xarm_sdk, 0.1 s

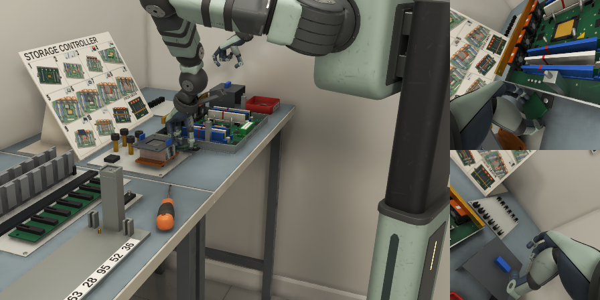R 674 -250 134, 0 -1 -100, 94 35 0, 34, tips 13 7 93, 13 72 94, 5 36 62, -8 34 55. L 469 163 15, -17 0 -98, -97 15 17, 43, tips 13 -11 104, 20 -66 105, 5 -67 105, -8 -34 52. Base. Camera -434 1052 481, 61 -71 -36, -75 -66 2
right.set_servo_cartesian([674.3, -249.8, 134.2, -179.7, 0.4, 110.3])
right.set_gripper_position(363)
right.move_thumb(13.1, 7.1, 93.2)
right.move_index(12.6, 72.0, 93.8)
right.move_middle(5.0, 36.3, 62.3)
right.move_ring(-8.2, 33.5, 55.3)
left.set_servo_cartesian([468.5, 163.5, 15.0, 170.2, -1.7, -98.6])
left.set_gripper_position(454)
left.move_thumb(13.0, -10.9, 104.4)
left.move_index(20.0, -65.6, 105.3)
left.move_middle(5.1, -67.5, 105.2)
left.move_ring(-8.2, -33.8, 52.2)
base.move(0.0, 0.0, 0.0)

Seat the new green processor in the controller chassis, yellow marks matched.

right.set_servo_cartesian([674.5, -250.0, 133.8, -179.7, 0.4, 110.3])
right.move_thumb(12.9, 7.0, 93.2)
right.move_index(12.6, 71.8, 93.8)
right.move_middle(5.1, 36.3, 62.4)
right.move_ring(-8.3, 33.5, 54.7)
left.set_servo_cartesian([467.6, 165.1, 24.9, 170.1, -1.7, -98.6])
left.set_gripper_position(229)
left.move_thumb(13.6, -27.0, 101.9)
left.move_index(19.3, -58.2, 104.1)
left.move_middle(5.1, -58.8, 103.5)
left.move_ring(-8.2, -33.8, 50.2)
base.move(0.0, 0.1, 0.0)
